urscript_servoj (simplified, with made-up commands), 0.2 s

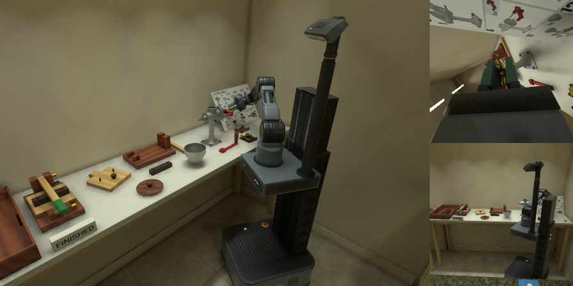R joints 105 49 74 66 85 -29, 88 -561 176, 91 -9 -39, -38 12 -92, 18. Torso joints 512. Base. Camera 674 1051 745, -25 -86 -44, -96 28 2
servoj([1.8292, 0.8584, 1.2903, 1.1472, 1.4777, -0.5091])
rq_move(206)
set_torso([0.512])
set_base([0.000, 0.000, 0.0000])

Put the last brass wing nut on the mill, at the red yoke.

servoj([1.7795, 0.8642, 1.3328, 1.2711, 1.5251, -0.4851])
rq_move(255)
